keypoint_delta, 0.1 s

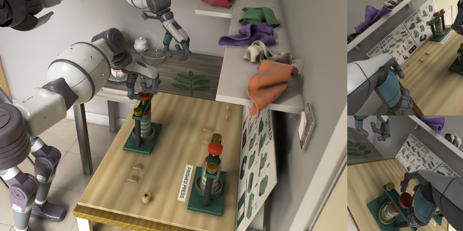R -75 629 984, -1 100 1, 97 0 22, 14, tips 3 34 134, 44 81 135, 8 56 87. L 46 610 1279, 1 100 -1, -84 1 54, 21, tips 25 -29 133, 25 -87 135, 9 -55 92. Base. Camera 841, 3 58 81, 100 -6 0

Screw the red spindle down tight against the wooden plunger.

R500500500514500503487500497t507508499i495493498m500500500 L500500500t500500500i501499500m500500500 B500500500
